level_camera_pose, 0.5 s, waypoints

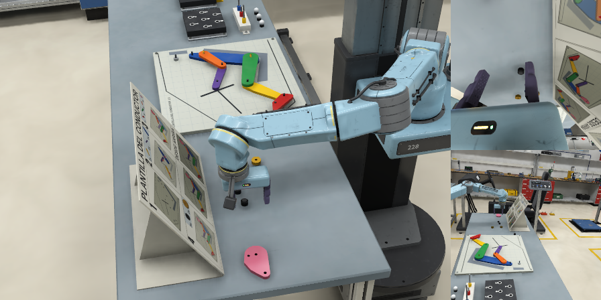R -23 987 1004, 0 100 -1, -99 0 -12, 67. Base. Camera 1061, -3 64 77, 100 5 0
R494747501500600499401500488067 B500500500

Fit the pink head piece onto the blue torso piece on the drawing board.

R498751468501600499400501498067
